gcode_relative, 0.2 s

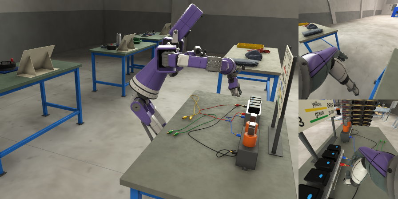R 567 -201 148, 49 -10 -87, -36 -93 -10, 10, tips 17 29 106, 18 65 107, 6 44 74, -10 40 66. L 438 412 179, 35 -35 -87, -71 -70 0, 96, tips 15 12 123, 21 -106 124, 4 -106 125, -13 -107 122. Base. Camera 161 -1958 739, -12 93 -35, 99 13 3

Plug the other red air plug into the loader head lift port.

T1 G91 G1 X-1.2 Y28.4 Z-14.1 A-0.4 B0.3 C3.0 S11.5
T1 M100 (index) 0.4 1.0 0.0
